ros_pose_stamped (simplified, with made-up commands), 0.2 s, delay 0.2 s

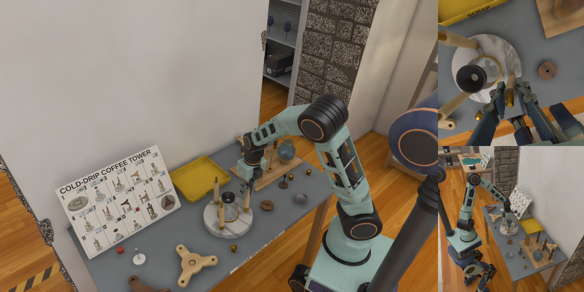R 433 -84 912, 8 -4 -100, -40 -91 0, 21. Base. Camera 62 721 1846, 42 -66 -62, -85 -53 -1
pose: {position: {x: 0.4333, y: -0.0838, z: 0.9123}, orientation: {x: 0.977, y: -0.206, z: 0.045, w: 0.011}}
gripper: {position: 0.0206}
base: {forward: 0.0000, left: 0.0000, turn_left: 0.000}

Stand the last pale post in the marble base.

pose: {position: {x: 0.4335, y: -0.0837, z: 0.8969}, orientation: {x: 0.977, y: -0.206, z: 0.045, w: 0.013}}
gripper: {position: 0.0110}
base: {forward: -0.0002, left: 0.0001, turn_left: 0.000}
